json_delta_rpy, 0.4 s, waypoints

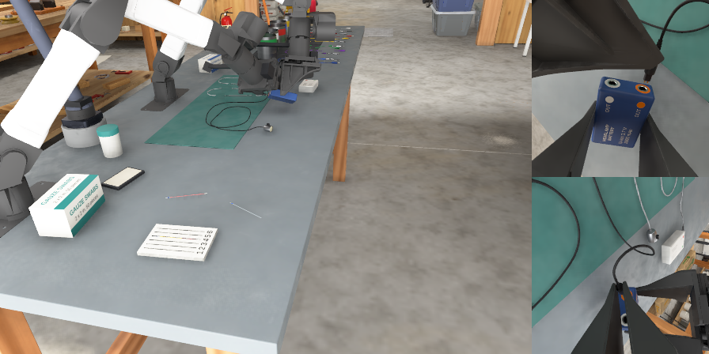R 363 239 56, 27 70 -66, 4 68 73, 7. L 422 255 48, 5 -50 -87, -38 79 -48, 44. Camera 666 -791 403, -24 84 -49, 97 25 -5

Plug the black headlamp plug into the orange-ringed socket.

{"right": {"position": {"x": 5.8, "y": 0.9, "z": 3.9}, "rotation": {"roll": 0.7, "pitch": -0.3, "yaw": -0.1}, "grip": 0.00}, "left": {"position": {"x": 0.7, "y": 0.3, "z": 0.9}, "rotation": {"roll": 0.0, "pitch": 0.2, "yaw": 0.0}, "grip": 0.46}}
